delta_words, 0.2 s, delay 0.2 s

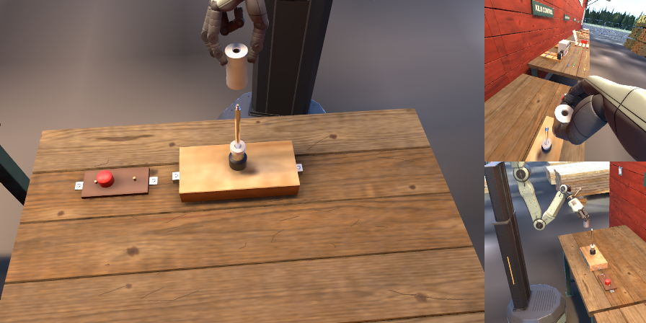R -8 528 602, 2 90 -44, -100 0 -3, 35, tips 19 28 148, 30 82 150, 7 83 150, -14 52 68. Base. Camera 905, 0 83 55, 100 -1 0

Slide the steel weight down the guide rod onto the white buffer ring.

R right 1 down 5 near 25 tipaway 0 close 15t504530491i498485496m500485495r500499500 B500500500
